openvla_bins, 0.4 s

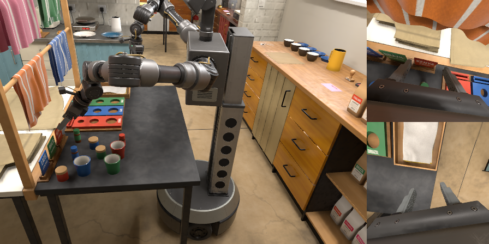R -295 -358 1607, -16 85 51, -48 -52 71, 61. L -508 -3 1115, -70 65 31, -12 -53 84, 80. Base. Camera 722, 5 -85 -52

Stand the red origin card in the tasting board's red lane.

128 128 128 128 128 128 141 127 130 128 128 128 128 185 128 128 128
